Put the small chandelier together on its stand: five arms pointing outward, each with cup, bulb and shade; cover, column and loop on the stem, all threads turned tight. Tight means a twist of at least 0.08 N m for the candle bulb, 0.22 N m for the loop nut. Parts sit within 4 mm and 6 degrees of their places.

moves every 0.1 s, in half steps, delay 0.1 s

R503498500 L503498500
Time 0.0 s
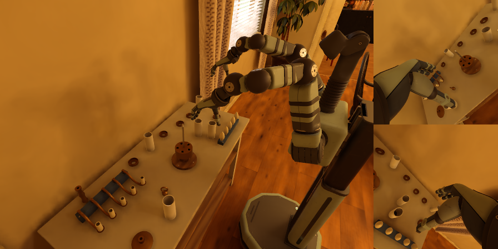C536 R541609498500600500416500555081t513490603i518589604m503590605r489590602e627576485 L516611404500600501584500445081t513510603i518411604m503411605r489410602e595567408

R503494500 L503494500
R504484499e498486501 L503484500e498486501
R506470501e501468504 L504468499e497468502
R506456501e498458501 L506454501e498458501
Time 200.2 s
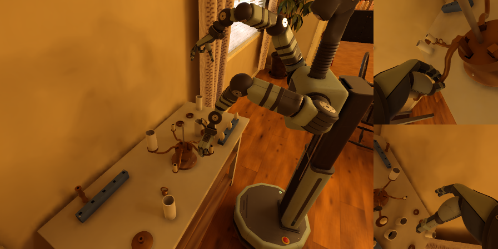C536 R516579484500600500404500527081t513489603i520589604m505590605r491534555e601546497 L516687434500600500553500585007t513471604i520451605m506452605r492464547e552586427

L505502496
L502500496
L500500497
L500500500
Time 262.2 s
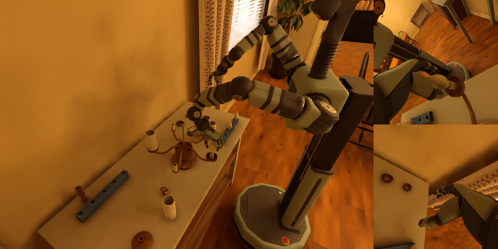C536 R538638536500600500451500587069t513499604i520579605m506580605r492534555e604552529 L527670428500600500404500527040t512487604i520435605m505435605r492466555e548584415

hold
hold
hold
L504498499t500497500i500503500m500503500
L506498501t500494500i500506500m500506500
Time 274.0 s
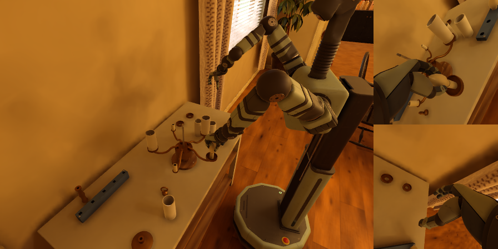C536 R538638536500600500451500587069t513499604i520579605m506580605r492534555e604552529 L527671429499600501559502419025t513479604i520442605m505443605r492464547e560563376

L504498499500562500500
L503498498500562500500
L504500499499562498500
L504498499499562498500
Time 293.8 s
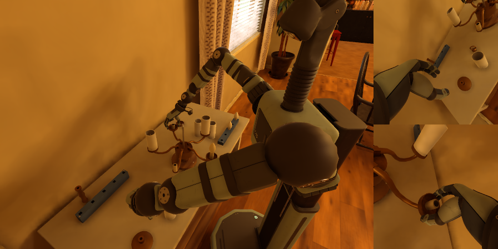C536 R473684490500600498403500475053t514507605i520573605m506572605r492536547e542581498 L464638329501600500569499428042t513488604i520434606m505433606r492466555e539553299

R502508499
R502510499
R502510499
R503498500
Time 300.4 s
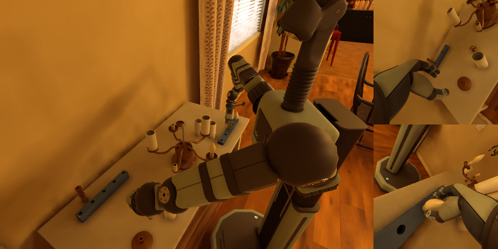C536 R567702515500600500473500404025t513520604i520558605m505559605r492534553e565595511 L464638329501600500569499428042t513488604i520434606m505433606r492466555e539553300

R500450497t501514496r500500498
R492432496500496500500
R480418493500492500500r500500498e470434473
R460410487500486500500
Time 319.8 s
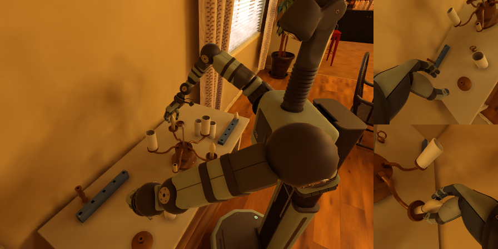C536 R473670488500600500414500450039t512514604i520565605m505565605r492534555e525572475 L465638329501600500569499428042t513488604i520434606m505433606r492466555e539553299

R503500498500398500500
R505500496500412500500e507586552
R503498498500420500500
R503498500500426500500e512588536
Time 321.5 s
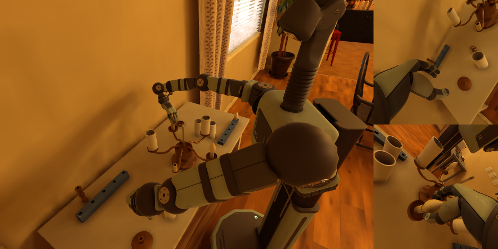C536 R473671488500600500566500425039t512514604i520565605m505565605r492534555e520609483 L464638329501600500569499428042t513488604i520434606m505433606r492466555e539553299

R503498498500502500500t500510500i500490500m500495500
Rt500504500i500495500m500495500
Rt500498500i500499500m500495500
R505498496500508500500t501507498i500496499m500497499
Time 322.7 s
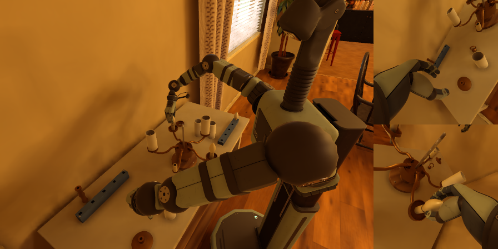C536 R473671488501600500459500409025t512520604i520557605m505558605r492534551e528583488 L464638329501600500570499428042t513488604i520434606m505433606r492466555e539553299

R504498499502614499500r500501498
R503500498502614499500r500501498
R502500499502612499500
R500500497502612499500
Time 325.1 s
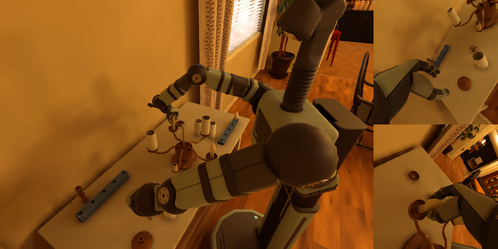C536 R473672488500600499565501576025t510521604i521558605m506559605r492536546e510585449 L464639329501600500569499428042t513488604i520434606m505433606r492466555e539553299

hold
Rm500491497
hold
hold
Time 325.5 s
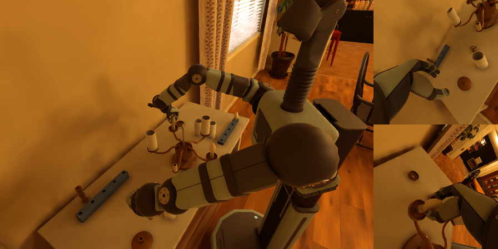C536 R473672488500600499564501577025t512520604i520557605m505558605r492536546e510584449 L464638329501600500570499428042t513488604i520434606m505433606r492466555e539553299

R502498499t504515496i498492498m500494498
R502496499t502506499i499497499m500498499
R503494500t500499500i500501500m499500500
R503492500m500501500
R504484499
R504472499t501500500i500501500m500501500
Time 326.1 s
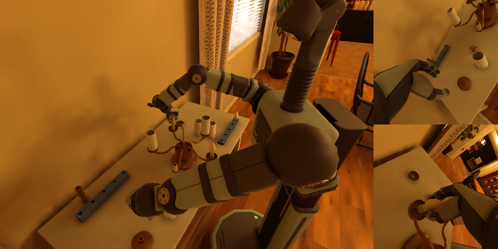C536 R473671488500600499564501577028t511518604i521559605m504559605r492536546e510584449 L464639329501600500570499428042t513488604i520434606m505433606r492466555e539553299

R503452500t500498500i500503500m500502500
R504438502t500494500i500506500m500506500r500499502
R514434505t501491500i500509500m500509500r500499504
R526444511500498500500t501489500i500510500m501511500r500499504
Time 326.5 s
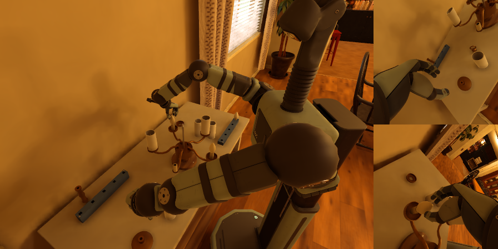C536 R473662488500600499564501577033t512516604i521562605m505562605r492536547e512578448 L464639329501600500569499428042t513488604i520434606m505433606r492466555e539553299

R544472522500496500500t501489500i499511500m501511500r500499505
R561506532500494500500t500491500i499509500m500508500r500499504
R580540540500492500500r500499504
R592564546500490500500i500502500m500502500
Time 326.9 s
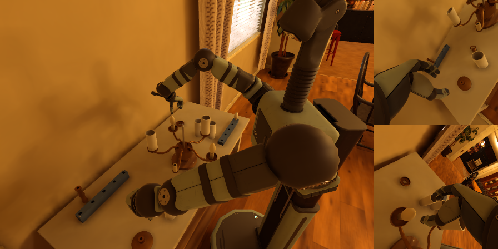C536 R481656492500600499562501579059t513504604i520575605m505575605r492534553e518568453 L464639329501600500569499428042t513488604i520434606m505433606r492466555e539553299

R597574550500488500500
R596576548500490500500
R586568541500492500500
R572554533502492499500
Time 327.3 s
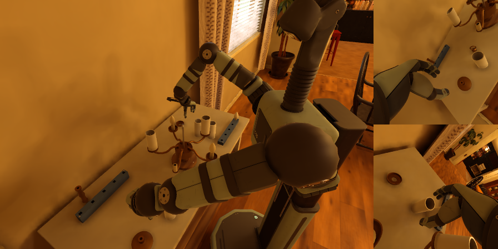C536 R501670503500600499556501583064t512501604i520577605m505577605r492534555e523567467 L464638329501600500569499428042t513488604i520434606m505433606r492466555e539553299

R550536523503494500500
R531520514
R518510507500498500500
R510504503
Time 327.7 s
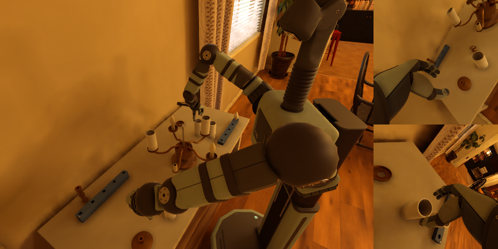C536 R512679508500600500552500585064t512501604i520577605m505577605r492534555e525571474 L464638329501600500570499428042t513488604i520434606m505433606r492466555e539553299

hold
hold
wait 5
R501500502
hold
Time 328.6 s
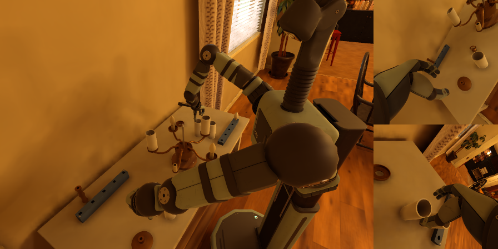C536 R513680509500600500552500586064t512501604i520577605m505577605r492534555e525571475 L464638329501600500569499428042t513488604i520434606m505433606r492466555e539553299

hold
hold
R500510500
R501522502
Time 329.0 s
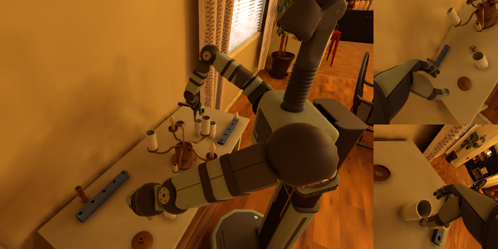C536 R512680509500600500552500586064t512501604i520577605m505577605r492534555e525571475 L464638329501600500569499428042t513488604i520434606m505433606r492466555e539553299

R501538502
R504548502
R503540500
R503526500
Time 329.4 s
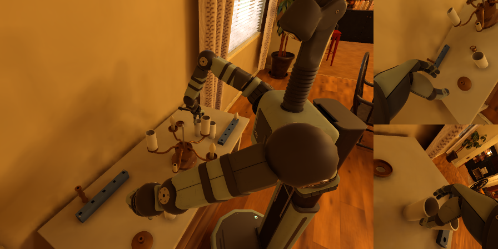C536 R513689509500600500552500586064t512501604i520577605m505577605r492534555e522578475 L464639329501600500570499428042t513488604i520434606m505433606r492466555e539553299

hold
R502502499
hold
hold
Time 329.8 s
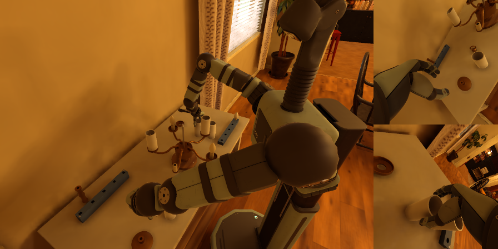C536 R512691509500600500552500586064t512501604i520577605m505577605r492534555e520581476 L465638329501600500569499428042t513488604i520434606m505433606r492466555e539553299

R503498500
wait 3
Rt500504500i500497500m500497500
Rt500507500i500494500m500493500
Rt500510500i500491500m500490500
Rt500502500i500494500m500497500
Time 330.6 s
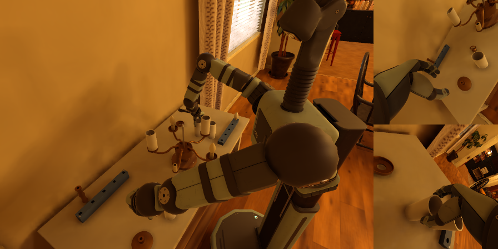C536 R512691509500600500552500586054t512506604i520573605m505572605r492534555e520581476 L464638329501600500569499428042t513488604i520434606m505433606r492466555e539553299

Rt500504500i500499500m500499500
Rt501509500i500499500m500498499r500500498
Rt501515499i500496500m500495499
Rt501512499m500494499r500500498
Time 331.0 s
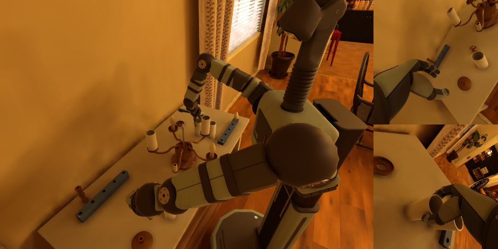C536 R512691509500600500552500586048t513510605i520570605m505570605r492534554e520581476 L464639329501600500569499428042t513488604i520434606m505433606r492466555e539553299

R503494500t500514498i499492499m500491498r500500498
R502484499m500490498r500500498
R502466499i499492499r500500498
R499444498m500491499r500500498
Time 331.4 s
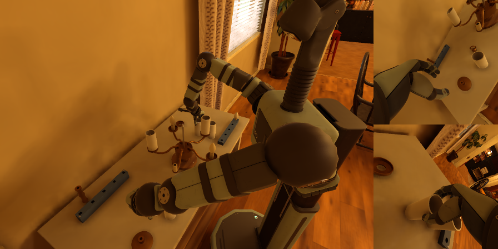C536 R512689509500600500552500586046t513510605i520568605m505569605r492534552e521580476 L464639329501600500569499428042t513488604i520434606m505433606r492466555e539553299

R494422495
R487404490t501515498m500492499r500500498
R479392486
R472384483
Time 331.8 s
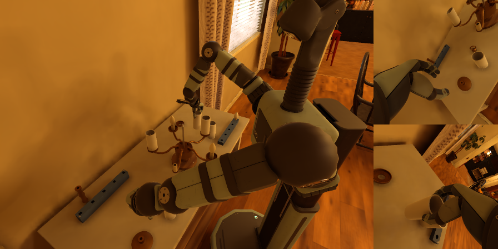C536 R510672508500600500552500586046t513510605i520568605m505569605r492534549e526568473 L464638329501600500569499428042t513488604i520434606m505433606r492466555e539553299

R466380481r500501498
R462382479
R454392475
R444410469
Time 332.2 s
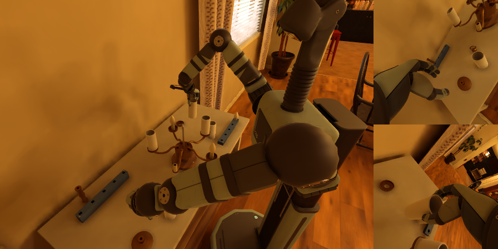C536 R501645503500600500552500586046t513510605i520568605m505569605r492535547e534552461 L465638329501600500569499428042t513488604i520434606m505433606r492466555e539553300

R430432463t500515498r500501500
R418456457
R414476455
R421490457
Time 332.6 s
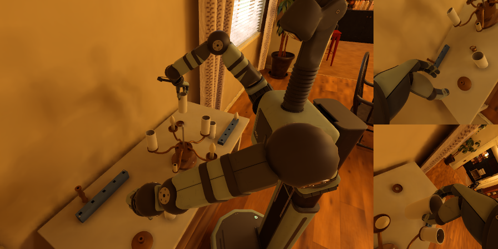C536 R486635495500600500552500586046t512510605i520568605m505569605r492536547e530553452 L464639329501600500570499428042t513488604i520434606m505433606r492466555e539553300

R438498467
R462498479
R483498490
R495498496
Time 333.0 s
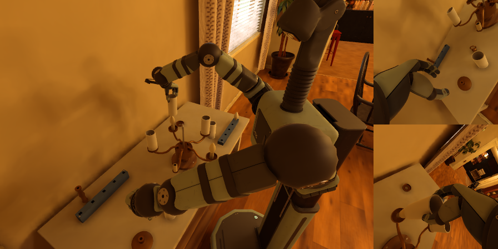C536 R474634489500600500552500586046t512510605i520568605m505569605r492536547e521561443 L464639329501600500569499428042t513488604i520434606m505433606r492466555e539553299

R500498500
R500500500
hold
hold
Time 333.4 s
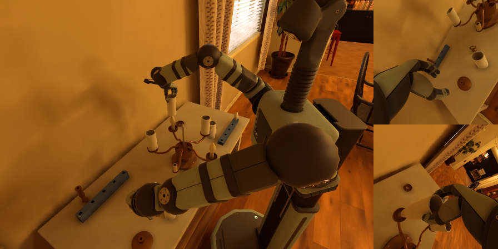C536 R473634488500600500552500586046t512510605i520568605m505569605r492536547e520563442 L464638329501600500570499428042t513488604i520434606m505433606r492466555e539553299

hold
hold
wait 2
R506498501
R507498502
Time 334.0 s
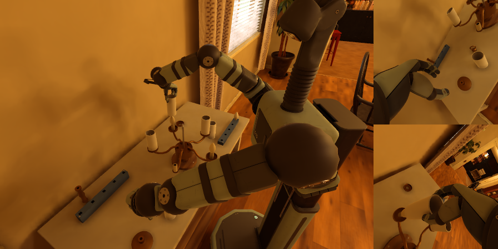C536 R473634488500600500552500586046t512510605i520568605m505569605r492536547e520563442 L464639329501600500569499428042t513488604i520434606m505433606r492466555e539553299

hold
hold
hold
R498502501
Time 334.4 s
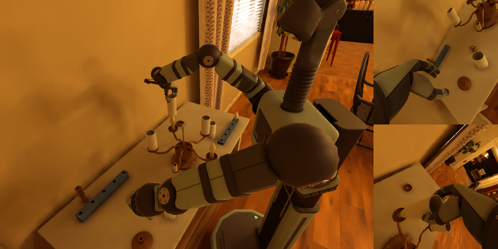C536 R474634489500600500552500586046t512510605i520568605m505569605r492536547e520562442 L464639329501600500569499428042t513488604i520434606m505433606r492466555e539553299

R497508502498500497500
R495522504496500495500
R495536504496500495500
R498552504
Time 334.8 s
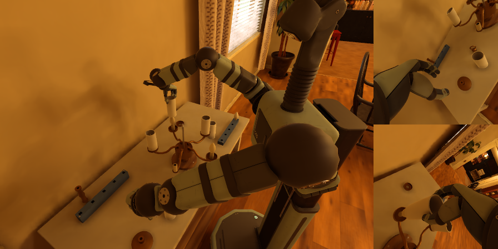C536 R472638489503600498552500586046t512510605i520568605m505569605r492536547e518565442 L464639329501600500569499428042t513488604i520434606m505433606r492466555e539553299

R501564502
R506570501
R506568501
R506550501
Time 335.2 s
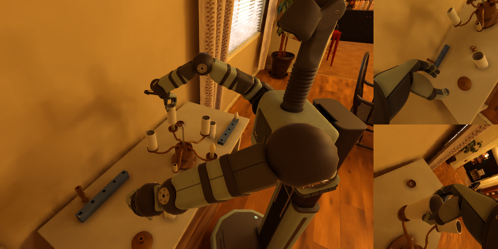C536 R472652489503600498552500586046t512510605i520568605m505569605r492536547e515571445 L464639329501600500569499428042t513488604i520434606m505433606r492466555e539553299

R504530499
R503514500
R504506499
R503502500
